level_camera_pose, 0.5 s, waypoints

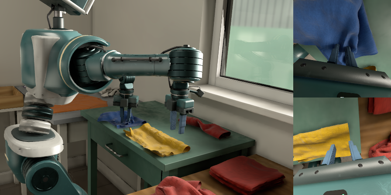R 130 381 1089, 0 100 0, 56 0 -83, 38. L -80 456 1388, 0 100 0, 98 0 -18, 19. Base. Camera 1291, 1 24 97, 100 -4 0
R532595522500600500556500417038 L480614597500600500598500482019 B500500500

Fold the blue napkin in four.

R533595522 L480612597500600500598500482031
